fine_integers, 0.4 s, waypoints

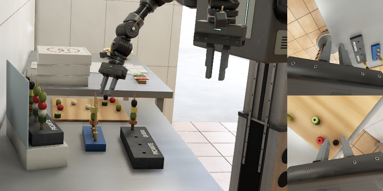R 282 -536 45, 43 25 -87, 50 -87 0, 30. L 420 300 299, 0 0 -100, 57 -82 0, 20. Camera 1108 1099 490, -51 -83 -24, -86 51 7
28240,-53596,4493,-28093,-7529,-7520,3033,42046,29967,29873,29947,9378,8,2014

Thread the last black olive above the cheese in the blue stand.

28217,-53590,2757,-28085,-7566,-7545,2503,42049,29937,29893,29946,9376,4,2014
